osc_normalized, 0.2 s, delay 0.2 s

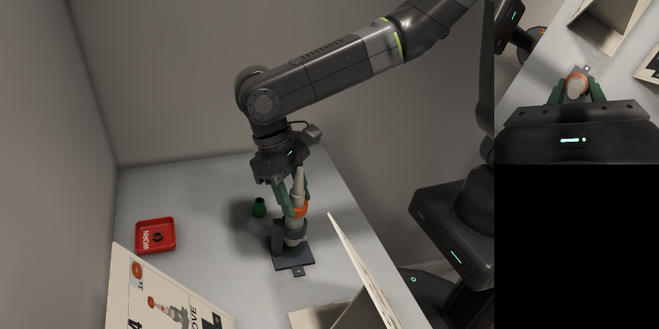R 539 -27 149, -25 34 -91, 80 60 0, 43. Camera 752 417 652, -20 -74 -65, -97 26 0

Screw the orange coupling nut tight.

[-0.001, 0.001, 0.000, -0.005, 0.011, -0.601, 0.40]
